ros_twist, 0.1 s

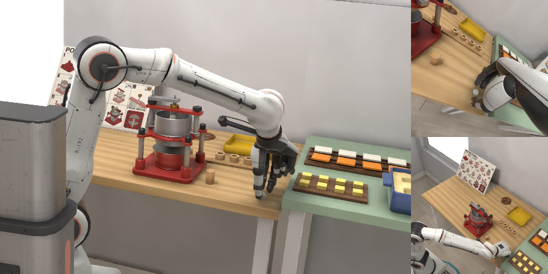R 432 -430 35, 0 0 -100, 96 -26 0, 37, tips 21 37 176, 34 95 178, 9 96 178, -14 57 94, -30 55 84. Base. Camera -944 -441 596, 95 13 -30, 16 -98 8

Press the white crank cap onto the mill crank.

twist: {linear: {x: 0.000, y: 0.001, z: -0.035}, angular: {x: 0.00, y: 0.00, z: 0.00}}
gripper: {position: 0.034}
thumb: {thumb_x: 0.000, thumb_y: -0.030, thumb_z: 0.010}
index: {index_x: 0.000, index_y: 0.011, index_z: 0.010}
middle: {middle_x: 0.000, middle_y: 0.009, middle_z: 0.010}
ring: {ring_x: 0.000, ring_y: 0.000, ring_z: 0.000}
little: {little_x: 0.010, little_y: 0.000, little_z: 0.010}
cmd_vel: {linear: {x: 0.000, y: 0.000}, angular: {z: 0.00}}
